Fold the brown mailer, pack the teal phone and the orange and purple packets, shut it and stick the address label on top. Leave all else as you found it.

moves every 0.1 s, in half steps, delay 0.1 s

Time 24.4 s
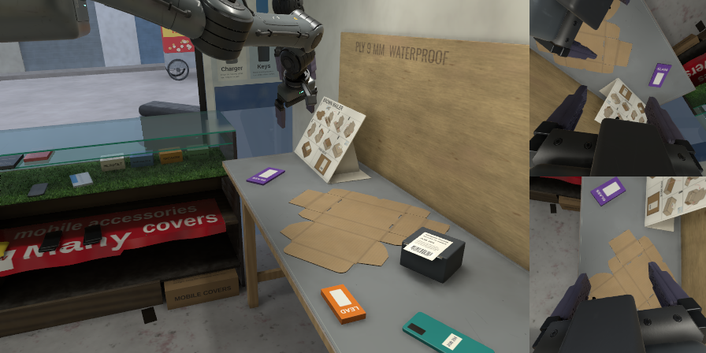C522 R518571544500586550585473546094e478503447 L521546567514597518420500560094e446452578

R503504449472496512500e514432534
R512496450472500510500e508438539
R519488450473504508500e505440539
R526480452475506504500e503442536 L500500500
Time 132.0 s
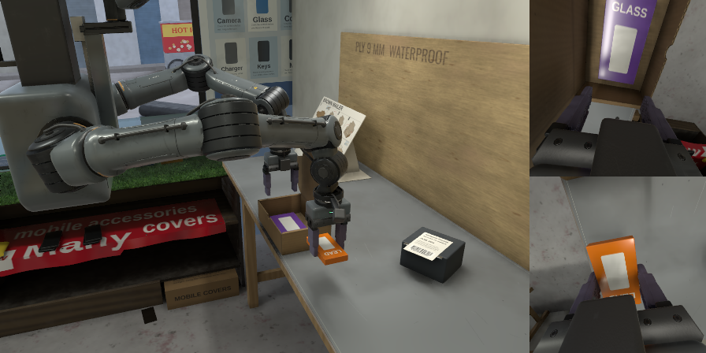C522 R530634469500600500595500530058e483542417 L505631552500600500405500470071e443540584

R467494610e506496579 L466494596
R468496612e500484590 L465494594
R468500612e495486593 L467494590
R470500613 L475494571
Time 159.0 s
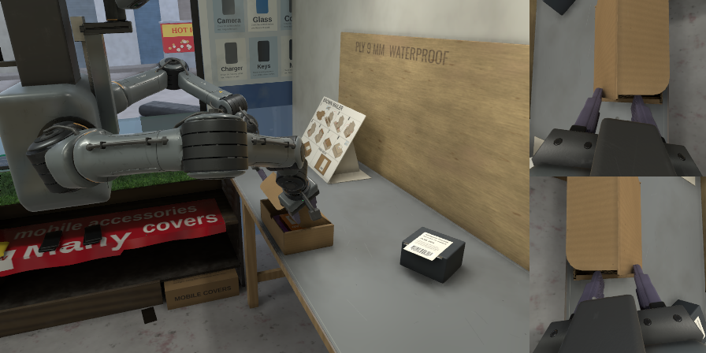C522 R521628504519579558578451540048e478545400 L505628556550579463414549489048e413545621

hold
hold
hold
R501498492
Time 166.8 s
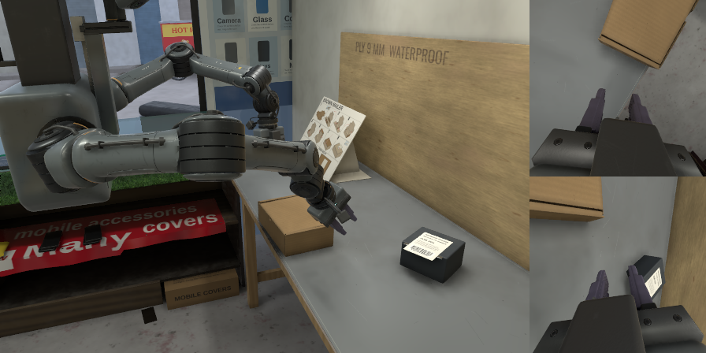C522 R550628483553574540563433540034e476546396 L500619575506598484417496444040e425532607

R589500422519486472500e477556452
R586502422517488474500 L500500500
R579500432515488478500
R560498450512492483500
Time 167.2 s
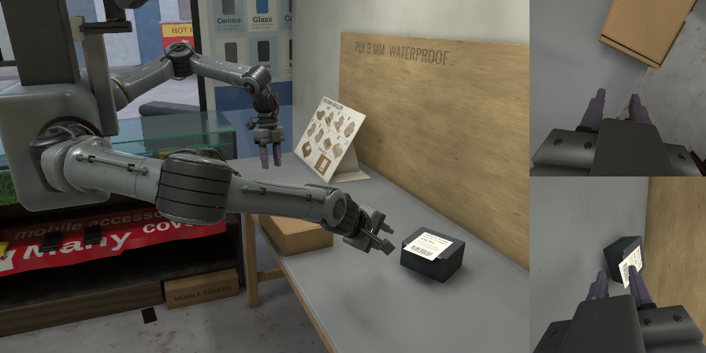C522 R569628465562557554544418536034e471557386 L499619575506598484417496444040e425532607

R538498470508494488500
R517500486
hold
R501500502502500499500
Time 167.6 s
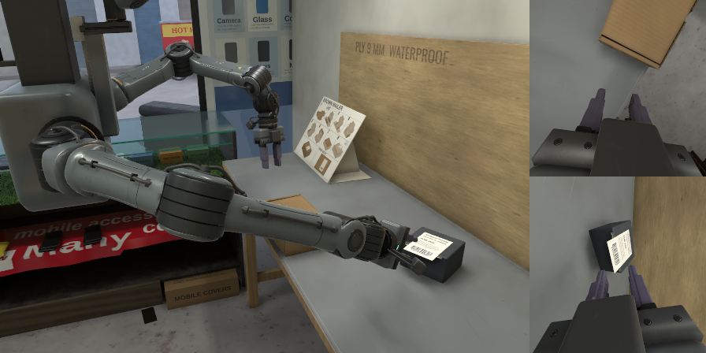C522 R578628457564547560535412533034e471562386 L500619575506598484417496444040e425532607

hold
hold
R505506506503500495500
R511514511510500490500
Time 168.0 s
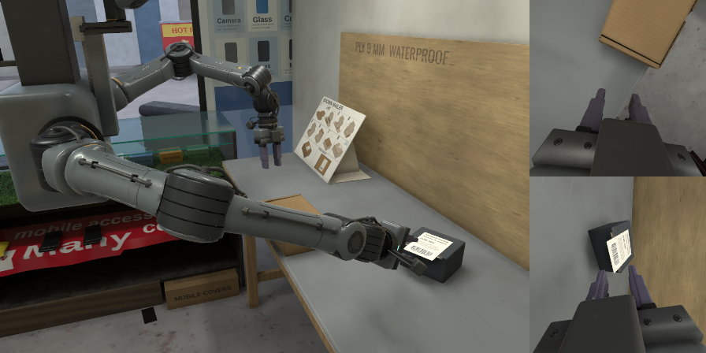C522 R578628457564547561534412532034e471562386 L500619575506598484417496444040e425532607

R518528519518500484500
R524538524524502476500
R524538527523502474500
R523530525519500479500
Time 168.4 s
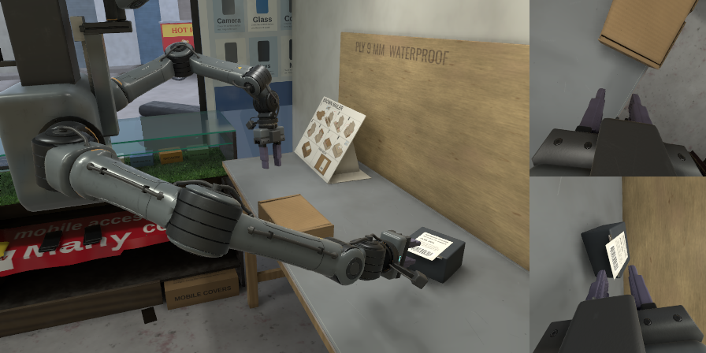C522 R583633461569531565523405521034e473573391 L500619574506598484417496444040e425532607

R524518524511500489500
R526510523503502495500
R525504521
R519504518500500500466
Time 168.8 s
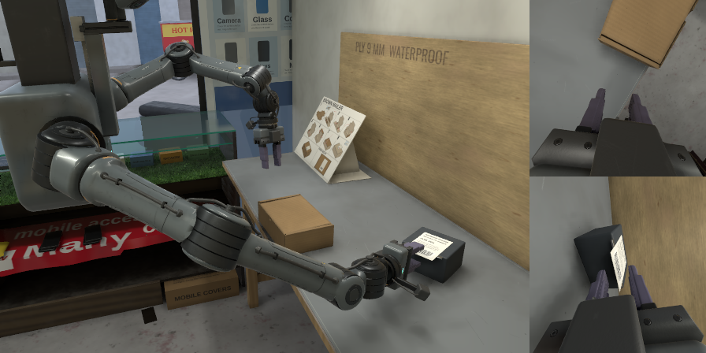C522 R588638466572518567513402512034e476585402 L500619575506598484417496444040e425532607

R510502510
R502500503
hold
hold
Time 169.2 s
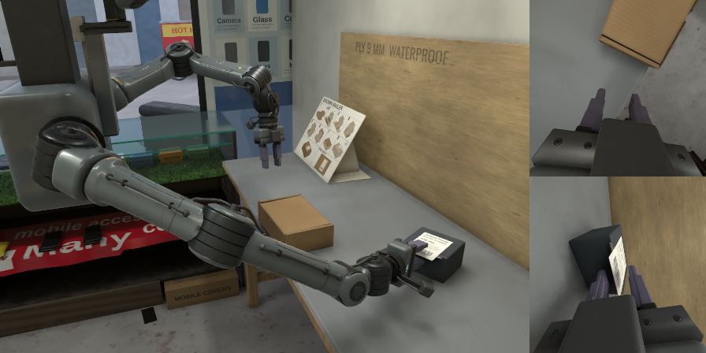C522 R591639469572518567513402512034e477587406 L500619575506598484417496444040e425532607

hold
hold
R500502500500500500500
hold
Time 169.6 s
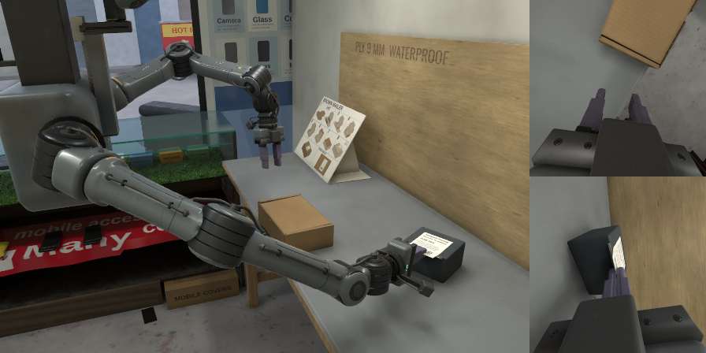C522 R590638469572517567513402512000e477586406 L500619575506598484417496444040e425532607

hold
R493500491
R484496482
R476484476
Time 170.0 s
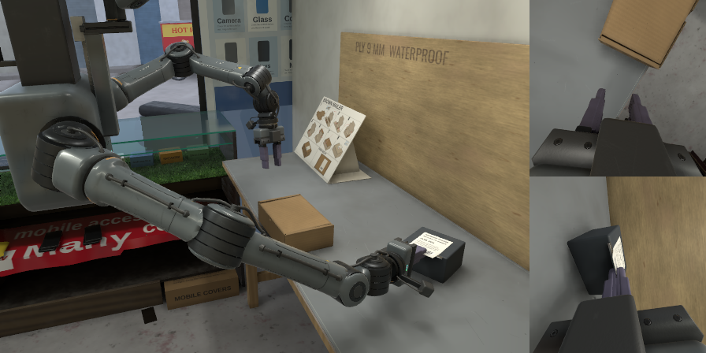C522 R590638469572517567512401512000e477586405 L500619575506598484417496444040e425532607

R477468477e492460455
R478446482e492448451
R473428485500500500500
R457434504498504501500
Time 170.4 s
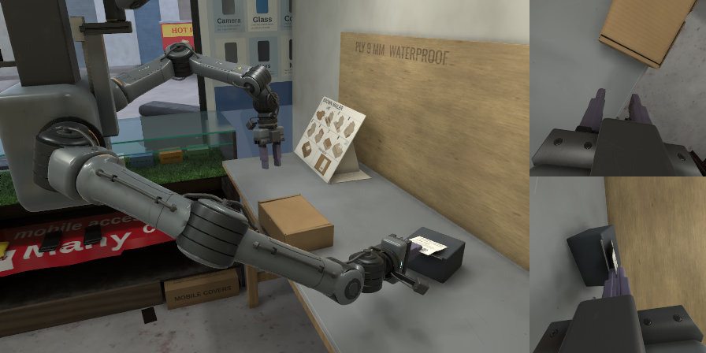C522 R585631464572517567513402512000e474578395 L500619575506598484417496444040e425532607

R438454528498508504500
R427476553498510507500
R424492565496510508500
R423500571495512507500e502486499
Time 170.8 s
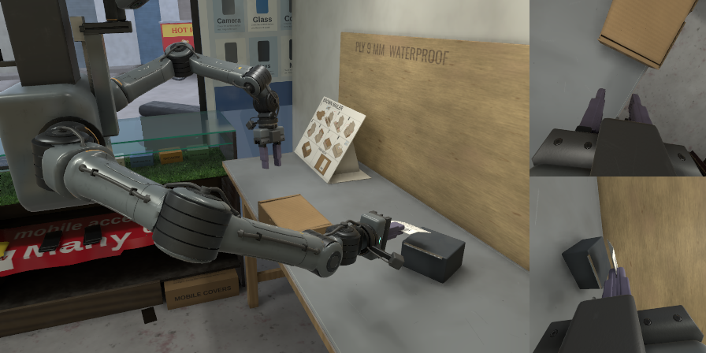C522 R573620469575520562516402512000e469569384 L500619574506598483417496444040e425532607

R423500571495512507500
R423500571495512507500
R425500570497512505500
R425502570498512507500
